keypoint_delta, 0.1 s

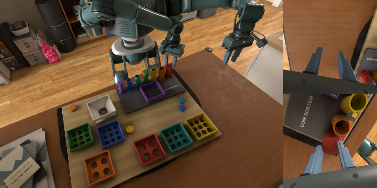R 123 567 663, 0 100 0, -88 0 47, 32. L 375 486 580, 1 100 0, -95 1 -30, 33. Base. Camera 683, -4 77 63, 100 5 0

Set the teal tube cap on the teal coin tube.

R508491470507500497494500503 L500500500 B500500500
